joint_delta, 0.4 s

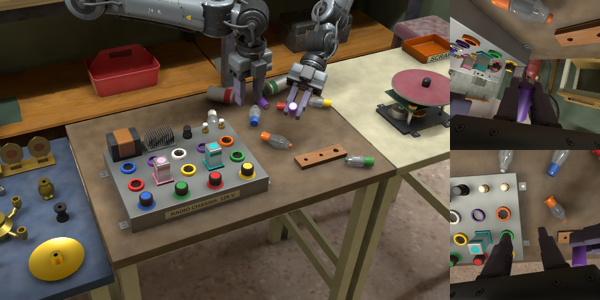R joints -5 8 -60 98 -1 -89 54, 208 48 184, 0 0 -100, -12 99 0, 41. L joints 0 51 -80 91 21 9 38, 249 156 134, 52 -66 -54, 72 68 -13, 21. Torso joints 724. Base. Camera 1132 -442 880, -70 32 -64, 41 91 2

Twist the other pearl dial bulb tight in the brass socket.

R515460548472361485300500 L459357515325639768438479 B500500500
